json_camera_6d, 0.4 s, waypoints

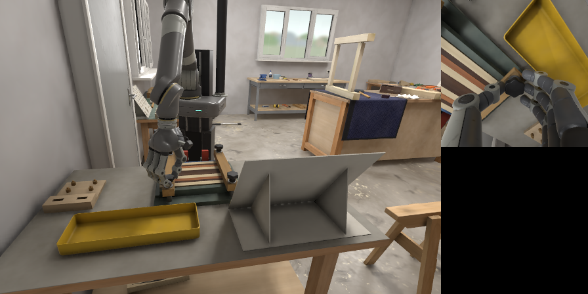R -181 99 788, -7 94 35, -61 24 -75, 34, tips 0 -29 176, 30 24 178, 0 28 179, -30 24 178. Base. Camera 1353, 3 -93 -37
{"arm": {"position": [-0.181, 0.099, 0.788], "rotation": [0.788, 0.261, -0.558, -0.613, 0.236, -0.754], "gripper": 0.034, "thumb": [0.000, -0.029, 0.176], "index": [0.030, 0.024, 0.178], "middle": [0.000, 0.028, 0.179], "ring": [-0.030, 0.024, 0.178]}, "base": [0.000, 0.000, 0.000]}

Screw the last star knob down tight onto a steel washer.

{"arm": {"position": [-0.172, 0.108, 0.757], "rotation": [0.838, 0.229, -0.495, -0.536, 0.182, -0.824], "gripper": 0.042, "thumb": [0.000, -0.034, 0.176], "index": [0.030, 0.027, 0.178], "middle": [0.000, 0.033, 0.179], "ring": [-0.030, 0.028, 0.178]}, "base": [0.000, 0.000, 0.000]}
